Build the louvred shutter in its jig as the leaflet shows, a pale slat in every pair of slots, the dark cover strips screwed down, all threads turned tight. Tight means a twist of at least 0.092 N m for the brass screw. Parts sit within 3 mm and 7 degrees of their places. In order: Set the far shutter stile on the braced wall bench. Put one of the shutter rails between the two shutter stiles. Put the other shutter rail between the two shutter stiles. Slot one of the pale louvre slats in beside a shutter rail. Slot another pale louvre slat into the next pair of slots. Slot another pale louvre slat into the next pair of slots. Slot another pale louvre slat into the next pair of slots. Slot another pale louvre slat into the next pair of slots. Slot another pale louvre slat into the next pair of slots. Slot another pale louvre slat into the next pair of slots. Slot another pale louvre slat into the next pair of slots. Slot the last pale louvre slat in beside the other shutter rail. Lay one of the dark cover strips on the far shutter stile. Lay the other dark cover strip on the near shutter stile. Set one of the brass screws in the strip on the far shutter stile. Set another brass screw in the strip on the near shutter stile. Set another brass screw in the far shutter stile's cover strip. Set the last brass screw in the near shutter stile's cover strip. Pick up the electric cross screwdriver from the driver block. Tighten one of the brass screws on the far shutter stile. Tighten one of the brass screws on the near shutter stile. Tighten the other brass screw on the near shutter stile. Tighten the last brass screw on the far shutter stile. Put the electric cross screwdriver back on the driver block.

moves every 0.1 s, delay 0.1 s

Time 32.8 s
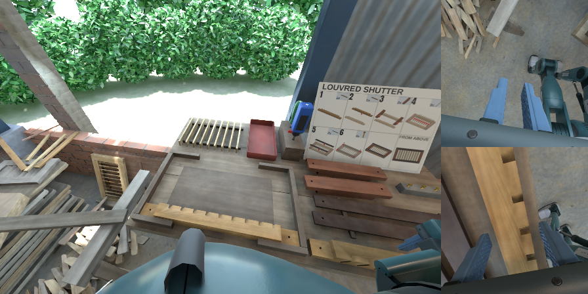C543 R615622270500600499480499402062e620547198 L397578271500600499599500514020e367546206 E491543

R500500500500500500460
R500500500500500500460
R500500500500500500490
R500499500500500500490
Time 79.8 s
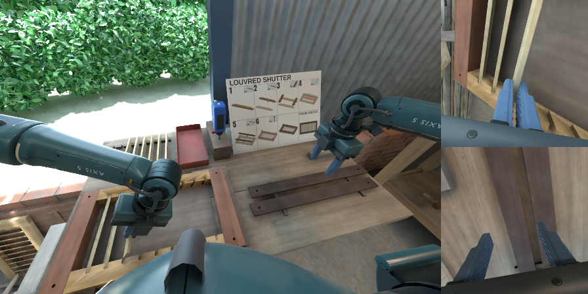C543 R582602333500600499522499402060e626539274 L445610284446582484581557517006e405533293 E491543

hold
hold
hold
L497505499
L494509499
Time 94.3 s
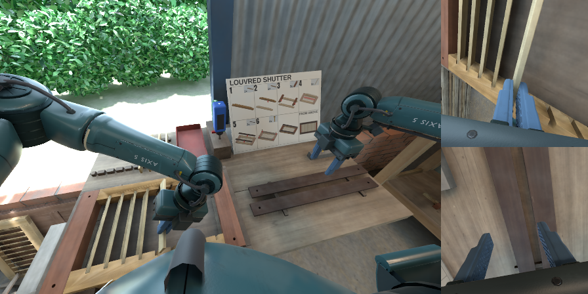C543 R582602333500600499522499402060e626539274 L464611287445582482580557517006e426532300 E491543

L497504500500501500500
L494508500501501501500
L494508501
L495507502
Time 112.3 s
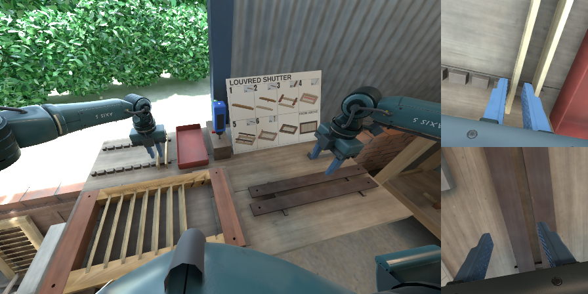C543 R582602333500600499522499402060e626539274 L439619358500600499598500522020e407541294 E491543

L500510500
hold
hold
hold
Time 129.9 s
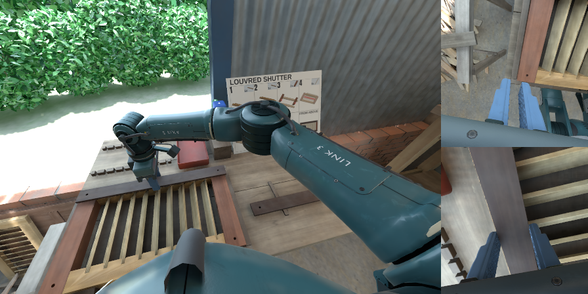C543 R449614327501600500522500402039e521547311 L397576271500600500599500514013e367549207 E491543

hold
hold
hold
R500502502
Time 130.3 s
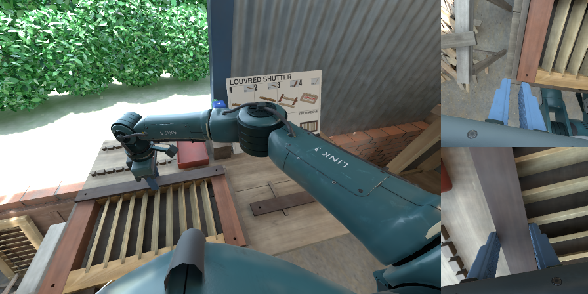C543 R448614327501600500522500402039e520547310 L397576271500600500599500514013e367549207 E491543

R500504503
R499504502
R499503501
R500503500
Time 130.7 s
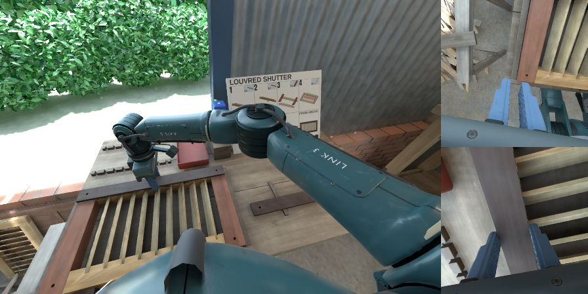C543 R448615328501600500522500402039e519548310 L397576271500600500599500514013e367549207 E491543

R501503500
hold
hold
R500501500500500500511
hold
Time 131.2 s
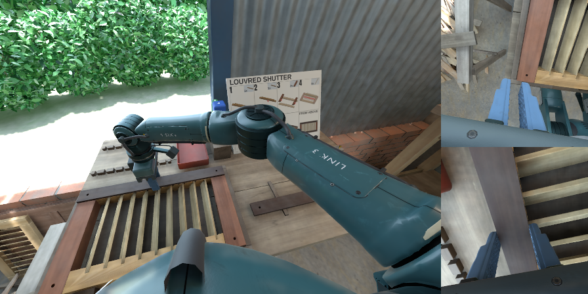C543 R448616328501600500522500402039e519548310 L397576271500600500599500514013e367549207 E491543

hold
hold
R500494500
R500484500
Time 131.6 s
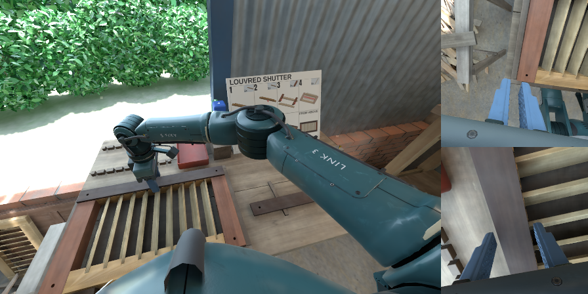C543 R448616328501600500522500402050e519548310 L397576271500600500599500514013e367549207 E491543

R504476500
R511473499
R527479498
R545490498
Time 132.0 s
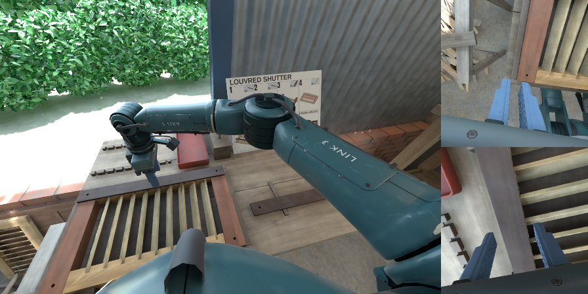C543 R451607327501600500522500402050e522544312 L397576271501600500599500514013e367549207 E491543

R560499498500500500506
R567503497
R570503496e569494509
R571503496e569493502 Le500501500
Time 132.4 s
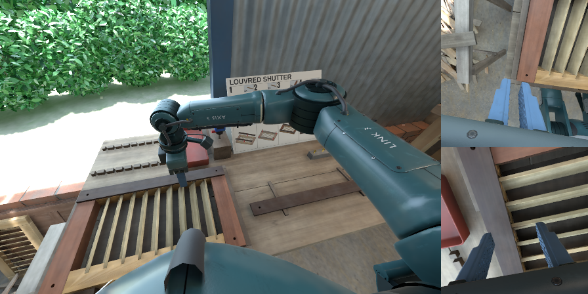C543 R476606326500600500522500402056e546541319 L397577271501600500599499514013e367549207 E491543

R571503497
R571505496
R571503496
R571503496
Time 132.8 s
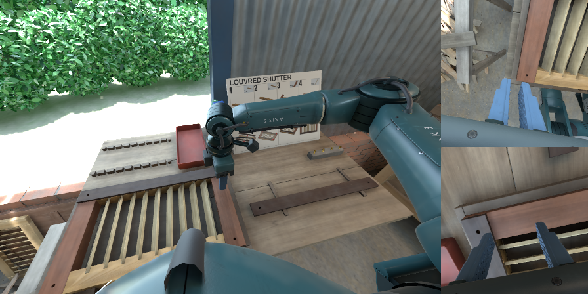C543 R505607323500600500522500402056e574539317 L397577271501600500599499514013e367550207 E491543

R572503496
R572504496e561498463
R572504496
R571503496
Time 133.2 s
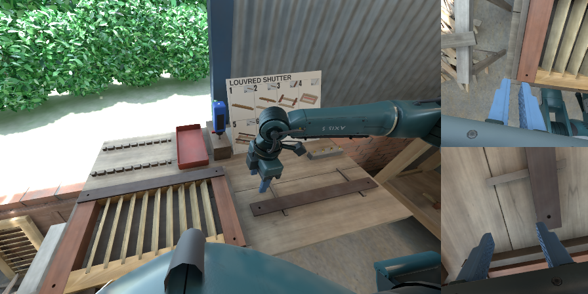C543 R534609321500600500522500402056e601539304 L397577271501600500599499514013e367550207 E491543

R571503496
R571504496
R568510496
R563518496
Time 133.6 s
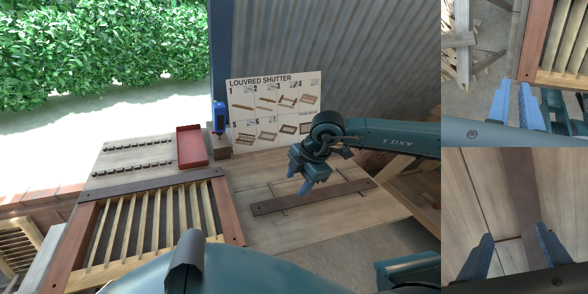C543 R563610319500600499522499402056e622541282 L397577271501600500599499514013e367550207 E491543

R550519497
R531511498
R514503499
R505500500
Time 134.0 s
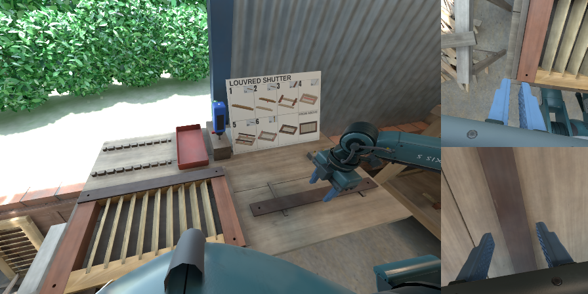C543 R580616318500600499522499402056e629542266 L397577271501600500599500514013e367550207 E491543

hold
hold
hold
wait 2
R499507500
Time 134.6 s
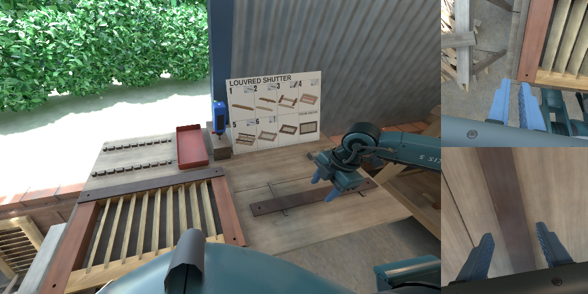C543 R581616318500600499522499402056e630542265 L397577271500600500599500514013e367550207 E491543

R499514501
R499517501
R500516500500500500460
R500510500501500500460
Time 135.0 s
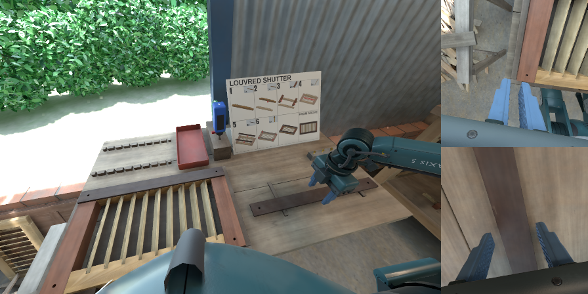C543 R581622318500600499522499402056e629543267 L397577271500600500599500514013e367550207 E491543

R500504500500500500460
R499500500500500500460
R500500500500500500490
R500500500500500500490
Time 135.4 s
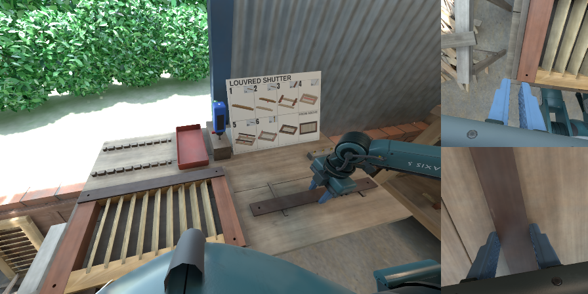C543 R581623318500600499522499402040e629544268 L397577271500600500599500514013e367550207 E491543

R500499500500500500490
R500493500
R499484500
R496473498
R491467496
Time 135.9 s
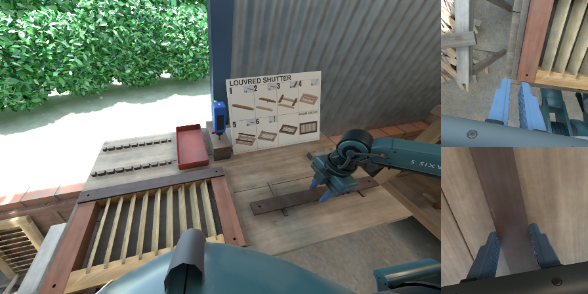C543 R581620318500600500522499402039e629543267 L397577271500600500599500514013e367550207 E491543

R475474491
R458487485e492496521 Le500500501
R444497479e486496535
R438499477e477496544
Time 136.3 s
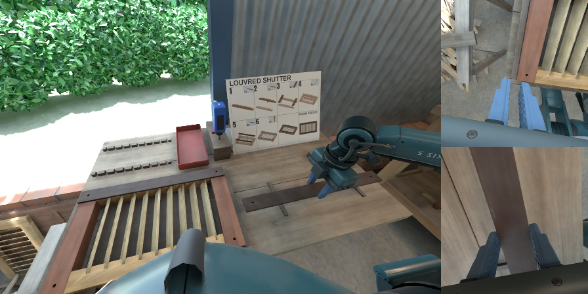C543 R571610315500600500522499402039e628542270 L397577271500600500599500514013e367550207 E491543

R435501475e469498553
R434500475500500501500e460499556
R433500475e451501557
R433500475e441503556
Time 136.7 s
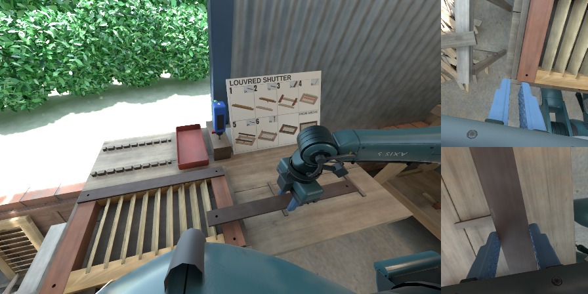C543 R545610305501600500521499402039e616540291 L397577271500600500599500514013e367550207 E491543

R433500474e432503551
R433500474
R434500475
R433500475
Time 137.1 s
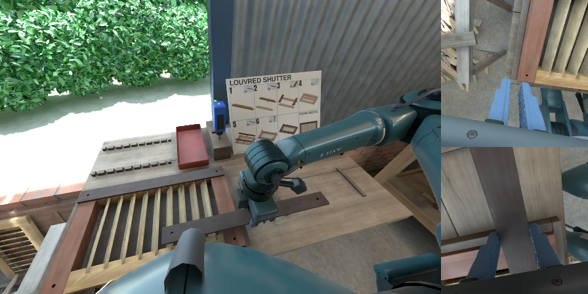C543 R518610295501600500521500402039e588541312 L397577271500600500599500514013e367550207 E491543

R433500475
R434499475
R434499474
R434501475499500501500
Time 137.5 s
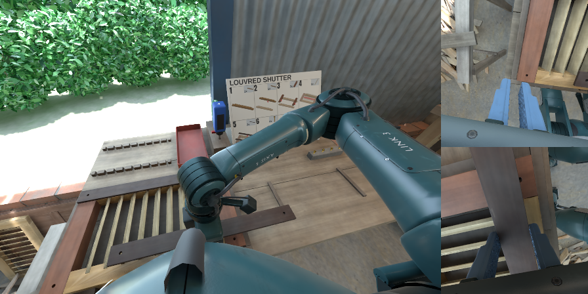C543 R491610285501600500522500402039e555545319 L397577271500600500599500514013e367549207 E491543

R438508477
R445515480
R462512486
R479505493
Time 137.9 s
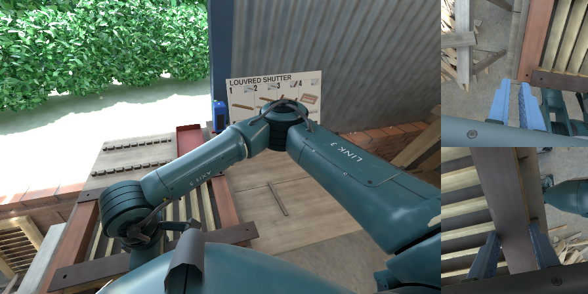C543 R466613275501600499522499402039e528549314 L397577271500600500599500514013e367550207 E491543

R492501499
hold
hold
hold
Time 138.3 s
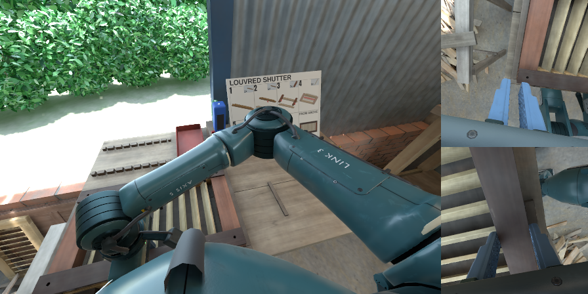C543 R460615274500600500522499402039e523550312 L397577271500600500599500514013e367550207 E491543

R500502500
R499504501500500501500
R499505501
R500504501
R500503500
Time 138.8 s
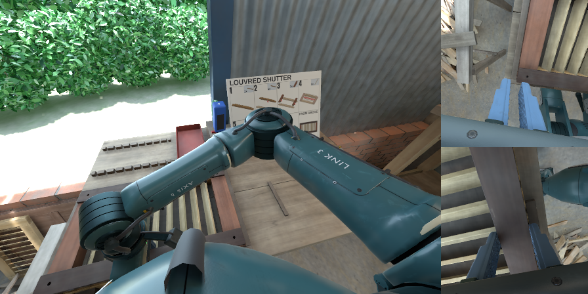C543 R460616274500600499522500402039e524551312 L397577271500600500599500514013e367550207 E491543

R500502500
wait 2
R500500500
R500499499
hold
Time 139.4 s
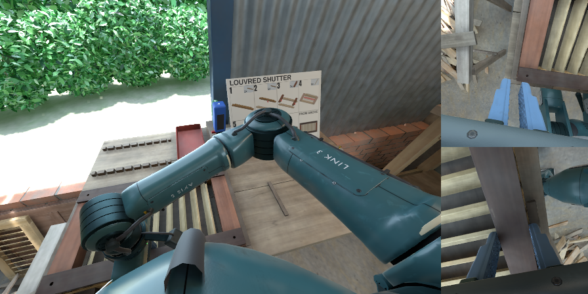C543 R460617274500600500522500402039e524551312 L397577271500600500599500514013e367550207 E491543

R500499499
R500501499
R500502499
hold
hold
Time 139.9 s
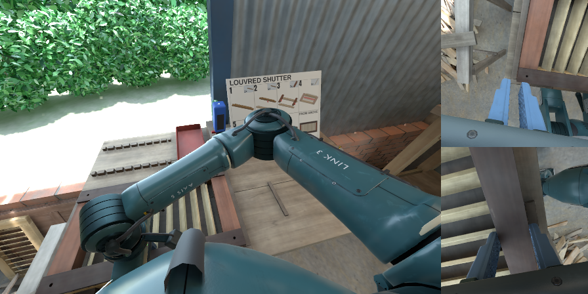C543 R460617274500600500522500402039e524551311 L397577271500600500599500514013e367550207 E491543

R500500500
hold
hold
hold
R500500500500500500511
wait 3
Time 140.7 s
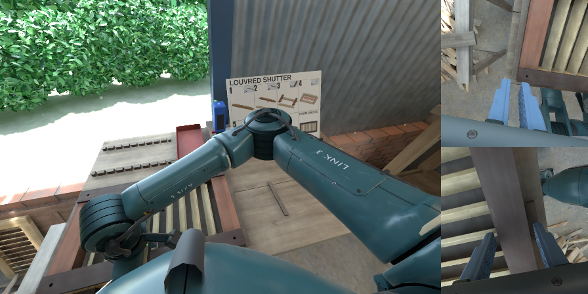C543 R460617274500600500522500402050e523551311 L397577271500600500599500514013e367550207 E491543

R500496500
R500487500
R503479501
R509475505
R519477513
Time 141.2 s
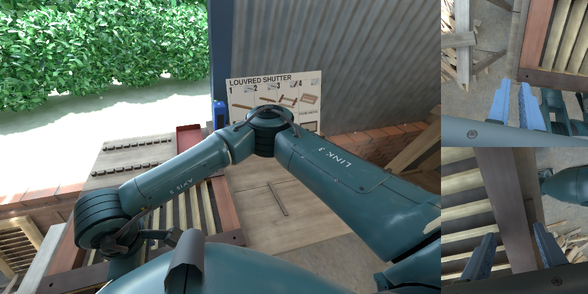C543 R460612274500600500522500402050e524549312 L397577271501600500599500514013e367550207 E491543

R535487524
R548497533500499500472
R556500538
R558500540
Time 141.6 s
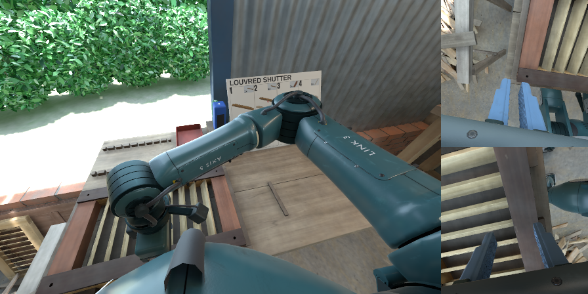C543 R474606282499600500522500402045e540545317 L397577271501600500599499514013e367550207 E491543

R559501540
R559501540
R559501540
R559501540
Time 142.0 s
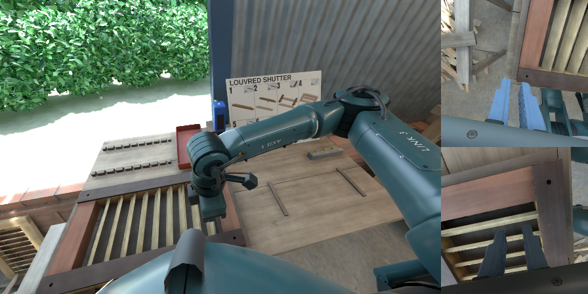C543 R498606298499600499522500403022e570544318 L397577271501600500599499514013e367550207 E491543

R560501540
R560500539
R559500540e548495470
R558500540e540494471
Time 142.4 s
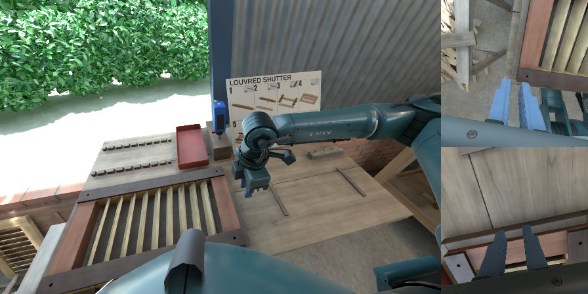C543 R523606314499600499522499403022e597543307 L397577271501600500599499514013e367550207 E491543

R558500539500500499500
R559500539
R559499539
R559500539501500499500
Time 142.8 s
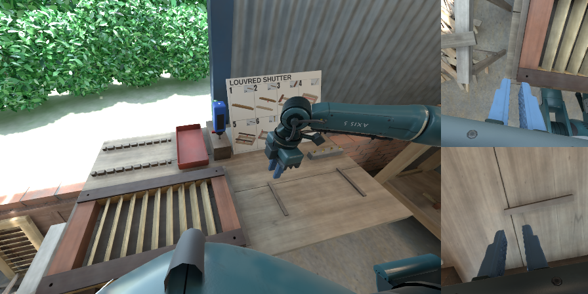C543 R547606330499600499522499403022e612541295 L397577271501600500599499514013e367550207 E491543

R558500539
R558501539
R558501539e503499497
R557506538e499498502
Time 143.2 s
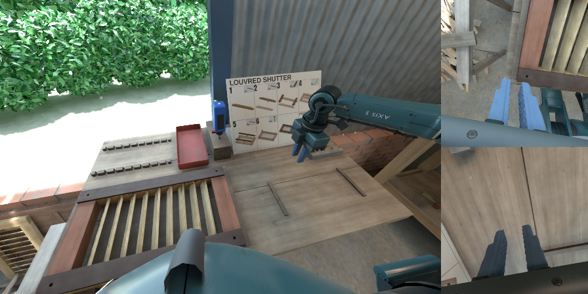C543 R572606346500600499522499402022e618542289 L397577271501600500599500514013e367550207 E491543

R552517536
R543523530
R528516520
R513505511
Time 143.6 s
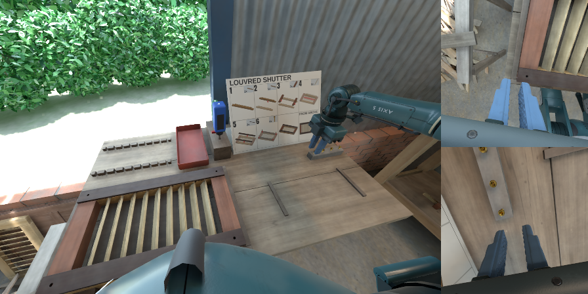C543 R594612360500600499522499402022e616543291 L397577271500600500599500514013e367550207 E491543

hold
R500500502
hold
hold
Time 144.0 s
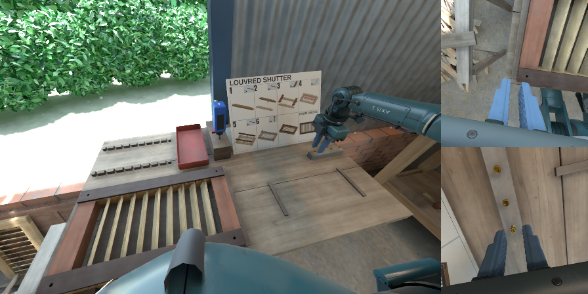C543 R598613363501600500522500403022e615544292 L397577271501600500599500514013e367550207 E491543

hold
hold
R499509500
R498517501500500500478
R499515501
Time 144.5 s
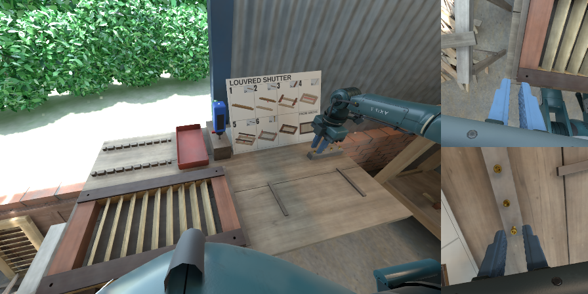C543 R597615363501600500522500403022e615544292 L397577271500600500599500514013e367550207 E491543

hold
hold
hold
R500498500
R500494500
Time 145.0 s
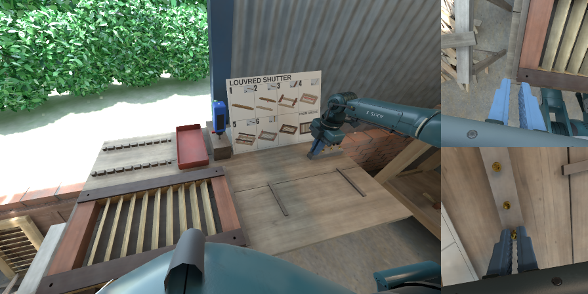C543 R597618364501600500522500403008e614546293 L397577271500600500599500514013e367550207 E491543

R500487500
R498479499
R490465497
R479457494
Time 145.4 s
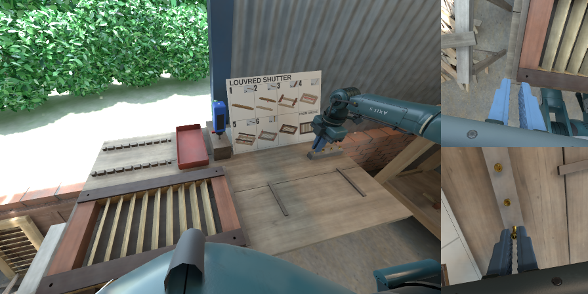C543 R597613363501600500522500403008e614544292 L397577271500600500599500514013e367550207 E491543

R462468490
R447487486
R438499484e488496513
R435501483
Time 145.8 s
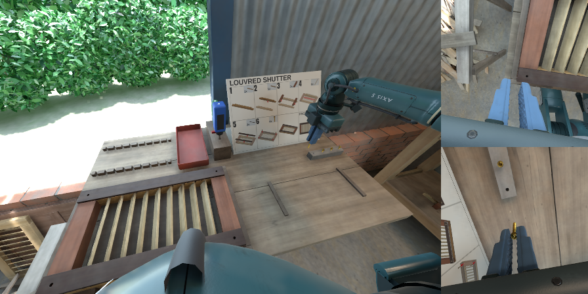C543 R582601360501600500522500402008e614540293 L397577271500600500599500514013e367550207 E491543

R435500482
R435500482
R435500483
R434500483
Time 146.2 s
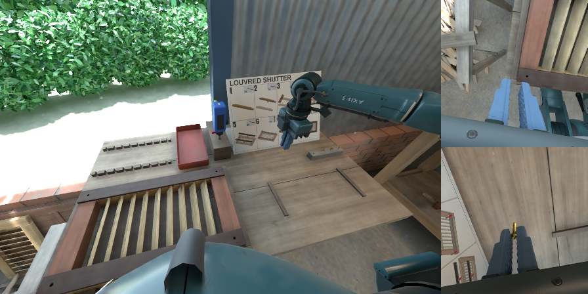C543 R555601353501600500522500402008e607540300 L397577271500600500599500514013e367550207 E491543

R434500482e464496524
R435500482
R435500483
R435501483
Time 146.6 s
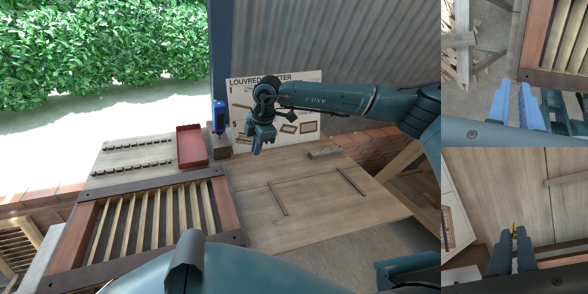C543 R525600345501600500522500402008e588538312 L397577271500600500599500514013e367549208 E491543

R440511484
R448519485
R465516490
R481506495
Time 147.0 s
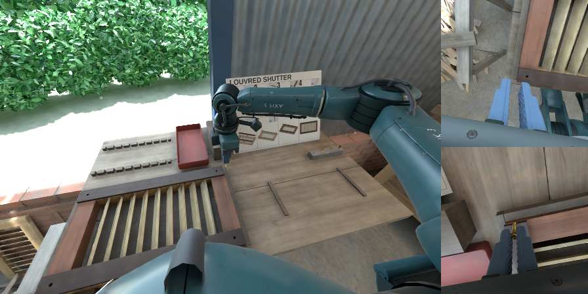C543 R503604339501600500522499402008e573541317 L397577271500600500599500514013e367549208 E491543

R493500498499500501500
hold
R500500500
hold
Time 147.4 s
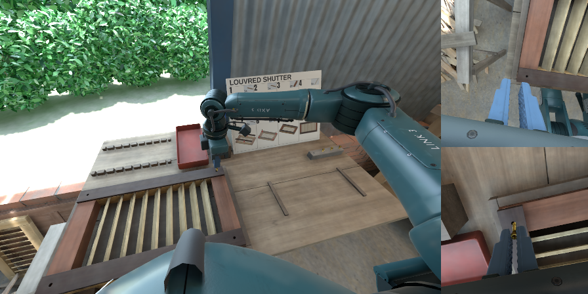C543 R498606338500600499522499403008e569542318 L397577271500600500599500514013e367549208 E491543

hold
R500500501501500500500
R499501501502500501500
R498503501503500503500
R499504500
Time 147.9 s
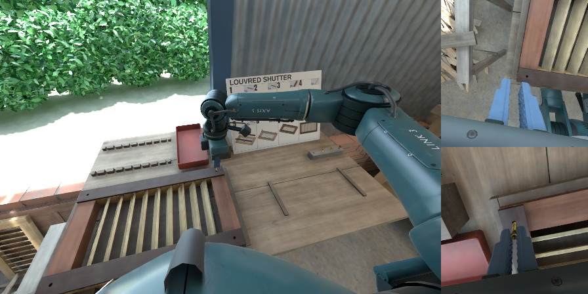C543 R498606338499600501522501403008e569542318 L397577271501600500599500514013e367549207 E491543

R500505500501500501500
R500505500
R500505500
hold
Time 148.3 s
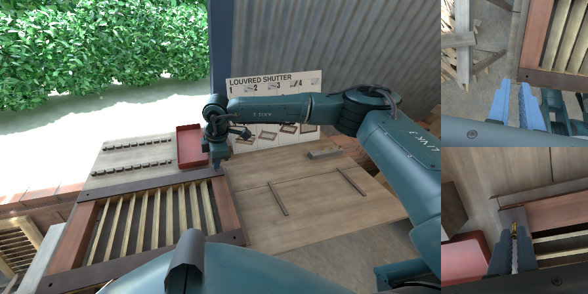C543 R498608338498600502522503403008e570543318 L397577271501600500599500514013e367549207 E491543

R501501499
hold
hold
R500502500
R500504500
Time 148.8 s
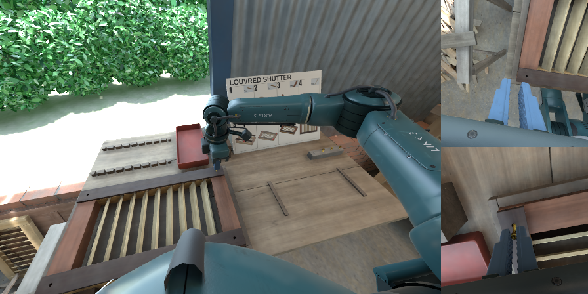C543 R498609338498600502522503403008e571543318 L397577271500600500599500514013e367549208 E491543

R500506500
R500506500
R500506500
R500506500
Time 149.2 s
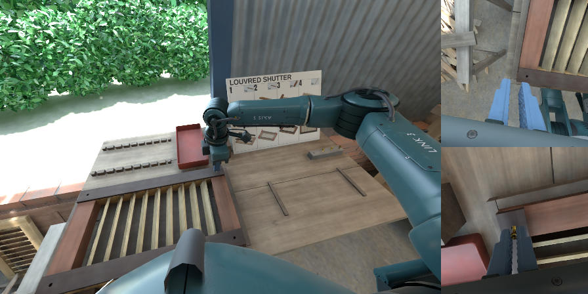C543 R498611338498600502522503403008e570544318 L397577271500600500599500514013e367549207 E491543

R500506500
R500505500
R500503500
hold
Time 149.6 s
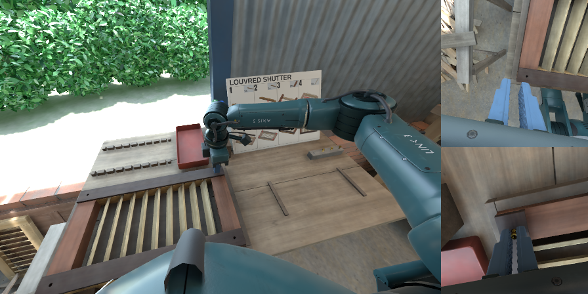C543 R498613338498600502522503403008e570545318 L397577271500600500599500514013e367549207 E491543

hold
R500501500500500500510
hold
hold
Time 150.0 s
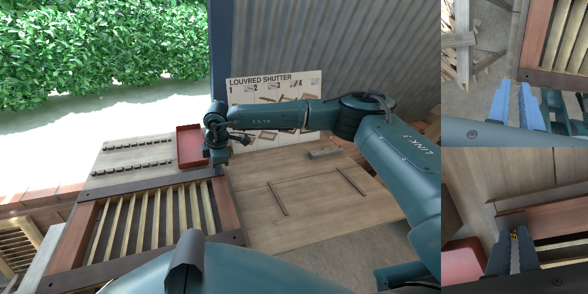C543 R498613338498600502522503403016e570546318 L397577271500600500599500514013e367549208 E491543

hold
R500495500
R500486500
R503478501
R510475503
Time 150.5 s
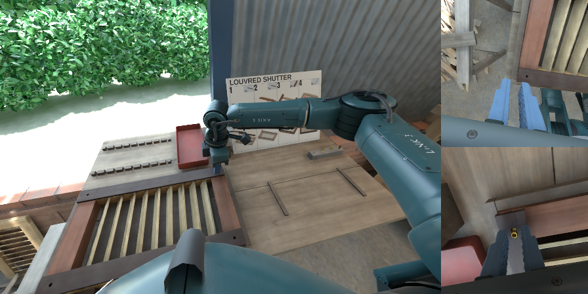C543 R498611338498600502522503403018e570545318 L397577271500600500599500514013e367549207 E491543

R524481507
R541491511
R554499514500500499504e543496486
R562501517e545496482
